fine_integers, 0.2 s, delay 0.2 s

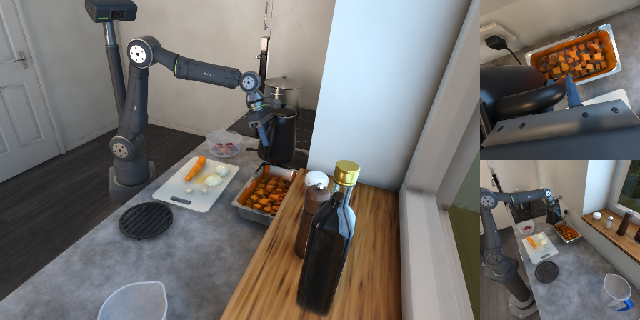R 387 493 222, 35 22 -91, 64 -76 6, 23. Camera 1268 35 715, -80 32 -51, 35 94 3
38668,49283,22155,-28050,-10464,-6254,2322

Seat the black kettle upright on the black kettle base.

32566,56955,22050,-28666,-8581,-6246,0
